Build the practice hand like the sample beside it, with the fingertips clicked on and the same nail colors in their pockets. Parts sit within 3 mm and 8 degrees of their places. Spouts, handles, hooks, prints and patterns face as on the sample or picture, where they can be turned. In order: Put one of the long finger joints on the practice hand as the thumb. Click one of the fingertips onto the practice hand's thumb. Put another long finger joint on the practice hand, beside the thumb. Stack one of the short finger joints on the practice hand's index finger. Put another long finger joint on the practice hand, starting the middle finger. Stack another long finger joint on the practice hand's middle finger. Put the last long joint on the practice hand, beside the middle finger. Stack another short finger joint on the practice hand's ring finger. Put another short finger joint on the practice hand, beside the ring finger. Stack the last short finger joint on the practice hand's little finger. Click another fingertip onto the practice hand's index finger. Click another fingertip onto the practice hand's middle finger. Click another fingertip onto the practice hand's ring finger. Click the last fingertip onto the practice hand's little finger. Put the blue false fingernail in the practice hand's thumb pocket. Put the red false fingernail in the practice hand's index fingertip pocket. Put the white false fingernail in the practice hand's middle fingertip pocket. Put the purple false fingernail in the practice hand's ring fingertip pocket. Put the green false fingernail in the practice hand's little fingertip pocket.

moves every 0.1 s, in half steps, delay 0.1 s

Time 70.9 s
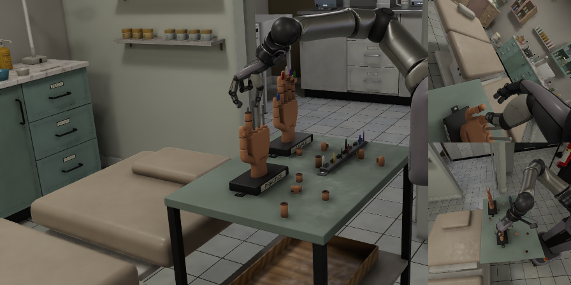C518 R513588592498600503404497526029t512519604i520560605m505560605r492535551e604551621

R495532432r500499504
R499530461r500499503
hold
R501504494
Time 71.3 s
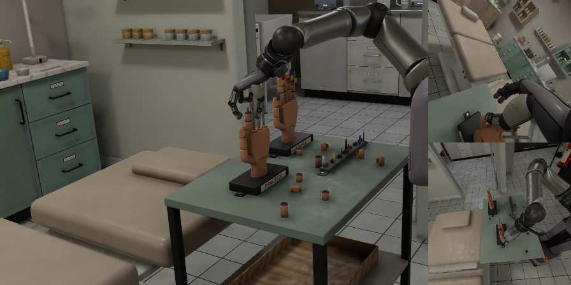C518 R512592581498600503404497526030t513518604i520560605m505561605r492534555e599547617

hold
hold
B498499495
B494497482
B488494464
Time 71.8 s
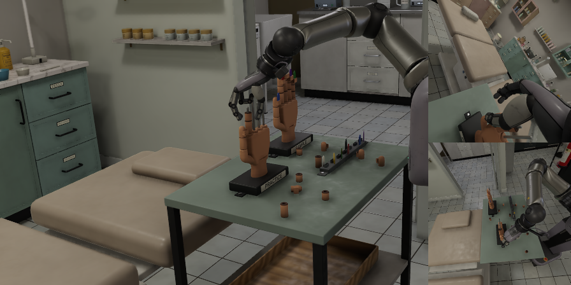C518 R513593582498600502404497527030t513518604i520560605m505561605r492534556e599547617

B483492448
B479490439
B478490437
B481491443
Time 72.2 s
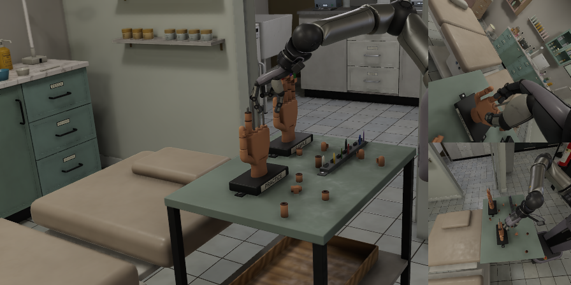C518 R529593596498600503408497539030t513518604i520560605m505561605r492534556e620547620

B486494457
B492496475
hold
hold
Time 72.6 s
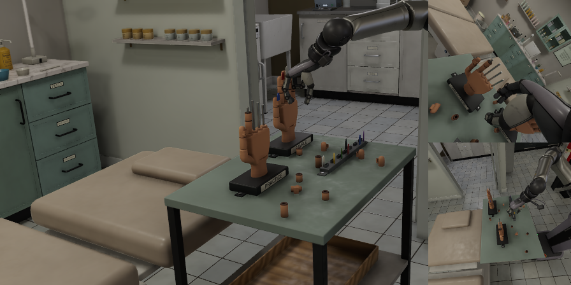C518 R547592608498600503414497550030t513518604i520560605m505561605r492534556e640547620

hold
R499500498
hold
hold
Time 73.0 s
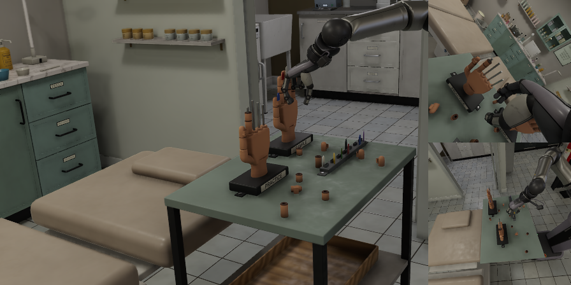C518 R547593608498600503414497551030t513518604i520560605m505561605r492534556e640547620

hold
hold
R494490485498498501500
R489486468495498504500
R478496439487494507500
